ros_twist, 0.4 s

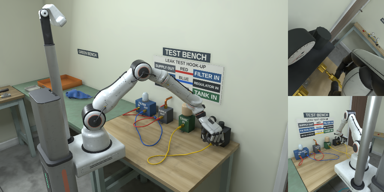R 670 -326 39, -9 -2 -100, 25 -97 0, 1, tips 27 50 154, 27 80 156, 9 64 89, -14 61 79, -31 59 73. Base. Camera -395 -1084 874, 55 75 -37, 80 -60 -3

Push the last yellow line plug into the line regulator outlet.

twist: {linear: {x: 0.009, y: 0.002, z: 0.000}, angular: {x: 0.00, y: -0.02, z: 0.01}}
gripper: {position: 0.000}
thumb: {thumb_x: 0.000, thumb_y: 0.000, thumb_z: 0.000}
index: {index_x: 0.000, index_y: 0.000, index_z: 0.000}
middle: {middle_x: 0.000, middle_y: 0.000, middle_z: 0.000}
ring: {ring_x: 0.000, ring_y: 0.000, ring_z: 0.000}
little: {little_x: 0.000, little_y: 0.000, little_z: 0.000}
cmd_vel: {linear: {x: 0.000, y: 0.000}, angular: {z: 0.000}}
